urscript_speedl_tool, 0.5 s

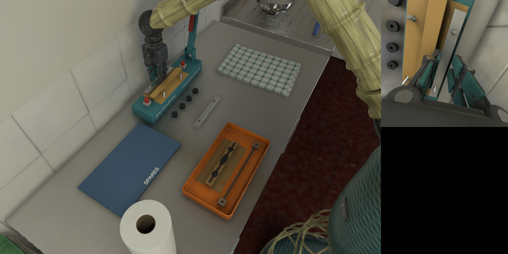R -133 750 854, 0 100 0, -85 0 52, 25. Base. Camera 832, -1 78 62, 100 1 0

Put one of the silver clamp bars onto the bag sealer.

speedl(in_tool([-0.001, -0.001, -0.036, 0.00, 0.00, -0.01]), a=5)
rq_move(200)
set_base([0.000, 0.000, 0.000])
